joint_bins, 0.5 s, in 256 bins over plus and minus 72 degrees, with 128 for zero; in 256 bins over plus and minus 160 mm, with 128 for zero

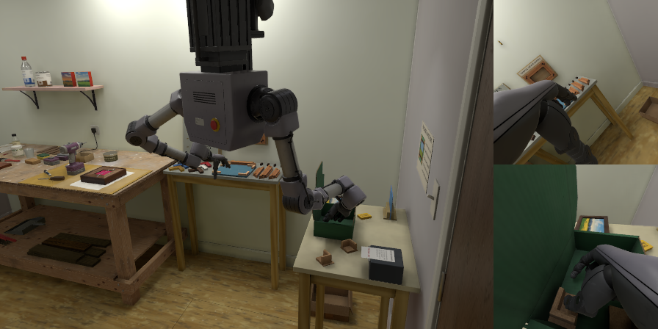R joints 4 8 85 46 -77 -15, 413 -183 47, -39 45 -80, 89 41 -21, 19, tips 15 22 124, 23 70 125, 5 43 74, -11 40 66, -27 38 59. L joints -50 50 115 -31 -27 85, 319 430 173, 26 4 -97, -95 -17 -26, 96, tips 15 12 123, 26 -105 124, 5 -106 125, -16 -106 122, -40 -102 103. Torso joints 748. Base. Camera -806 -951 811, 65 68 -32, 71 -70 -4

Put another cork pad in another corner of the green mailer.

115 133 161 119 123 120 51 128 128 128 128 128 128 128 128 128 128 128 128 128 128 128 128 128 128 128 128 128 255 128 128 128 128 128 128 128 128 128 128 128 128 128 128 128 128 128 128 128
